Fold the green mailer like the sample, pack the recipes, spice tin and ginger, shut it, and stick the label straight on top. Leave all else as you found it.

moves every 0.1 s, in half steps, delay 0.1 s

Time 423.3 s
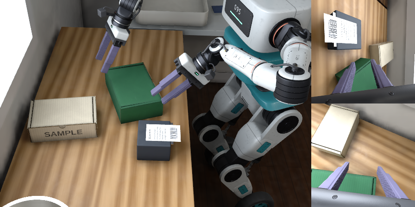C541 R455720556460590482469505595072e509656636 L508717503426566488435425488040e594657451

R489496601501500498460 L501474375496514513496
R489496603501500498460e519496587 L500510385496516513500
R491496595502500501475 L499542402497514512500
R495498559 L500536442498508508500
R498500520501500498500
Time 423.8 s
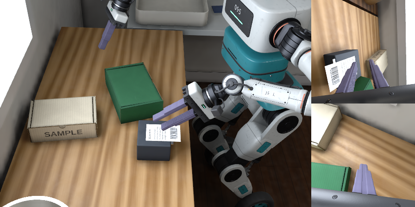C541 R453719583459589481469505595000e513656661 L509719473418558498442418498036e631670446

L501502498
hold
L500500500
hold
L498498501
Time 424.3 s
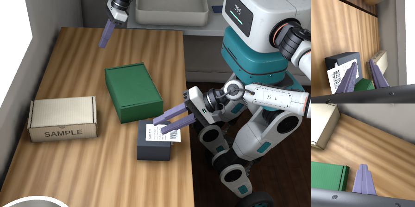C541 R453719584460590481468506595000e513656663 L509719472418557498443418498036e633671446

hold
hold
hold
B495500500
B483500500
R502498501 B468500500
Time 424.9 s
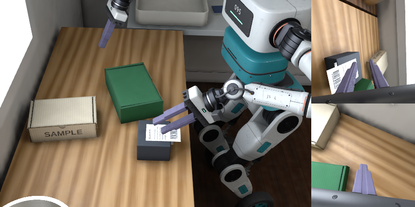C541 R453719584460590482468505595000e514656663 L509719472418557498443418498036e633671446

B456500500
L504498501500500500500 B451500500
B454500500
B465500500
B481500500
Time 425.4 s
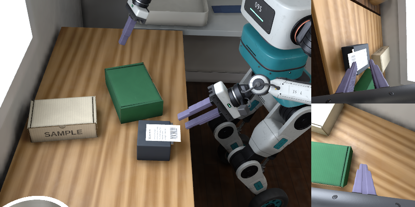C541 R475719590460590481468505595000e535656670 L530719479418557498443418498036e655671452

hold
hold
hold
hold
hold
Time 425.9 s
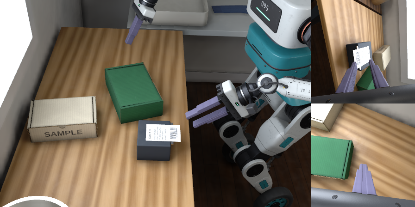C541 R479719592460590482468505595000e540656671 L535719480418557498443418498036e659671454

hold
L488528499500502506497
L475556499501504511495
L471566500500506513500
L471556500500504515500
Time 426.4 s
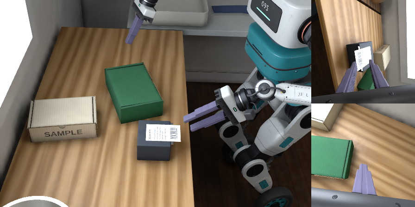C541 R479719592460590482468505595000e540656671 L532725480416554499446416499036e657671453

L468538501499502518497
L466518503498502520500
L477506502500500513500
L492498500501500504500
hold
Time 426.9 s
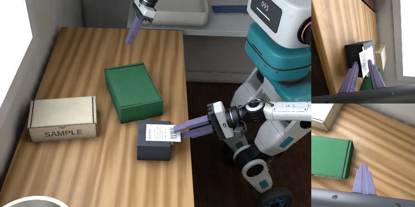C541 R479719592460590482468505595000e540656671 L524734480409541501459409500028e649676453

L501498498500500500472
hold
L500500500
hold
L504514499
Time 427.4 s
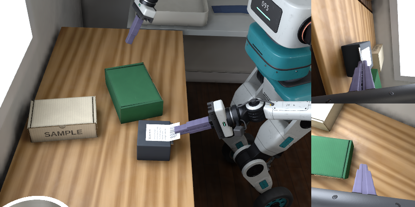C541 R479719592460590481468506595000e540656671 L524732480408540501460408501000e649675453

L508502500
L511484499
L513452500
L506422502
L501416502
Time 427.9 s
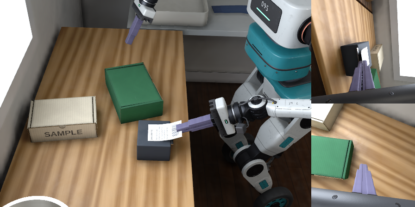C541 R479719592460590482468505595000e540656671 L525727480409541501459409500000e652674453

L502422501
L502452501
L500484500
hold
L500500500
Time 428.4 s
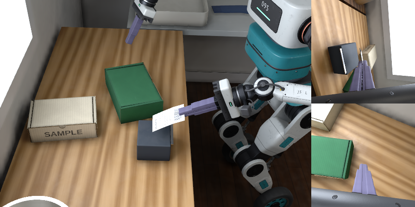C541 R479719592460590481468505595000e540656671 L526711480409541501459409500000e656671453

R500500494499496502500 L498500508
R494500465493472510500 L478502541500494500500
R487500432488446519500 L456504581500488500500e395484497
R484502420485434523500 L444502600500484500500e358478507
R487500417485432525500 L446500601500484500500
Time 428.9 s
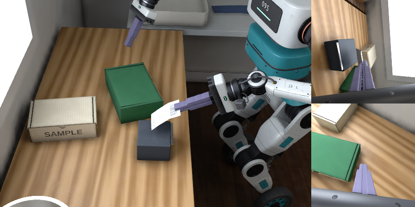C541 R478719584459586469449506586000e539658672 L521712489409541497459409499000e645669453

R489498418484432527500 L448502599500486500500
R491498422485436525500 L448502599500486500500
R495500453489460516500 L448502599500486500500e357498575
L448502599500486500500e368498589
L448500599499486502500e382502597
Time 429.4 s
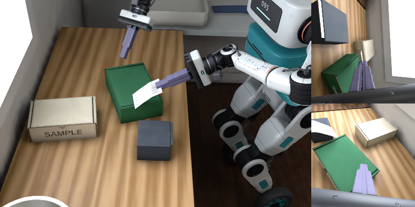C541 R475719564469572438411500545000e537669669 L506712517410541485459409492000e605667465

R500498500 L450502602500486500500
L448502601500486500500
L452502594500486500500
L472502561
hold
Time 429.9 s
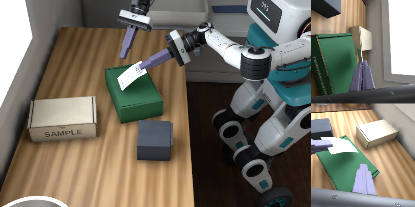C541 R475719564469572438411500545000e537669669 L492713543413541472461409487000e578670494

L500500500
hold
hold
hold
L501500498
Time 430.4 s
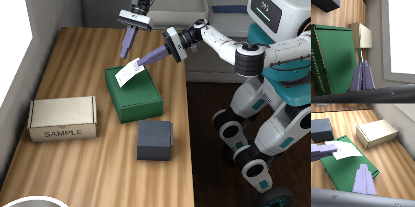C541 R475719564469572438411500545000e537669669 L490713546413541471461409487000e577670497

L501500498
hold
hold
L504528501e497510503
L508554500e496520507
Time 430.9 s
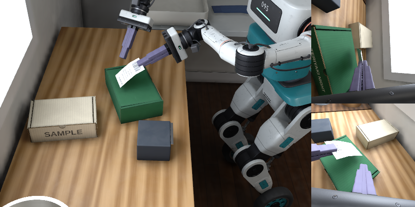C541 R475719564469572438411500545000e537669669 L491713546413541472461409487000e577670497

L512556503499500504500e498530506
R500502492 L515544504498500508500e498530506
R501514448 L515538504495500509500
R501534404 L510538503496500507500
R503544390 L504526501499500504500
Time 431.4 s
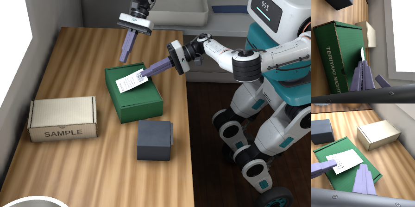C541 R475721557469572437411500545000e536670665 L494727547411536471466407489000e576678499

R506552406 L504516501
R508556442 L502508501
R505556474 L500502500500500500513
R502534494 L500496500
R502526501502500499500 L503494503
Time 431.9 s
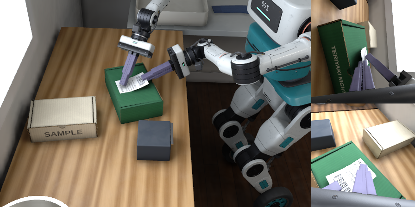C541 R476732540468571437411500545000e534675647 L494729547411534470468406489000e576681499

L515494506
L530496513
R499526502 L546496522
R499522502e500498494 L543492508501500498516
R503502503 L531468473503500488500
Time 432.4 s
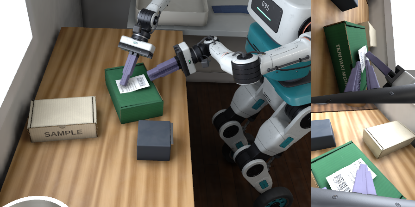C541 R477732539468571437411500545000e534676647 L502728549411534471467406489022e576681499

R511482505 L516440438506500481515
R536480513 L510424424507500477500
R553490518 L512420424507500477515
R539520516 L511420426509500478500e559434434
R517538507 L510428430508498479500
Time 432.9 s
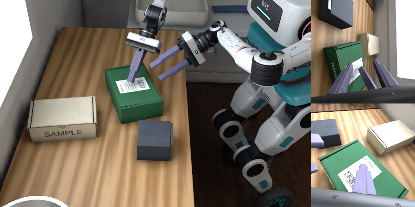C541 R484730542469572438411500545000e534671652 L507711532419552473451414484060e586668482

R506530502 L506456458504500487500
R506518502 L502486486502500494500
R508500502
R515482504
R535480510e503478520
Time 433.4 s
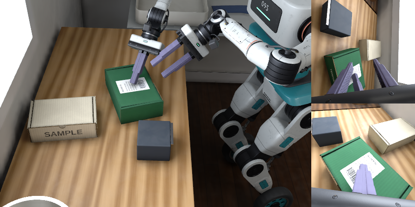C541 R486732543469572438411500545000e534673654 L508703525423559475444419481060e594660475

R551492517e504480528
R540520514
R517538505
R506530502
hold
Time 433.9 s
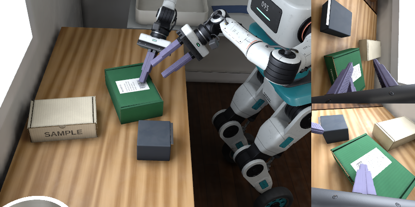C541 R494733545468571437411500545000e535671659 L508702525423559475444419481060e594660475

hold
hold
R504498509
R501472519503500497515
R490446543
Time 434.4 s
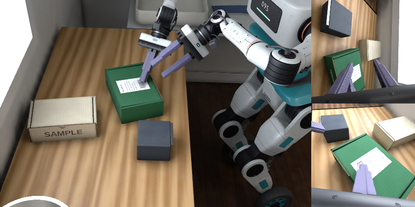C541 R495732547469572438411500545000e535671660 L508703525423559475444419481060e594660475

R484436568502500501532
R480436584
R477438587501498498534e528472569
R476438589e530480567
R477440585e530490561
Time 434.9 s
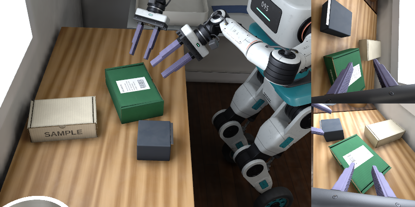C541 R489715567469572438411500545050e540664676 L508703525423559475444419481060e594660475

R487464552e519494535
R495490517
hold
hold
hold
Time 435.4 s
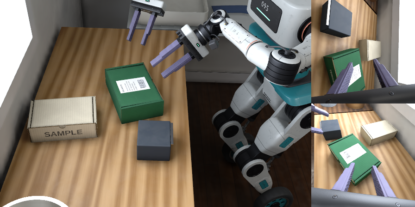C541 R487708576469572438410500544050e544662684 L508703525423559475444419481060e594660475

hold
hold
R499502498
hold
hold
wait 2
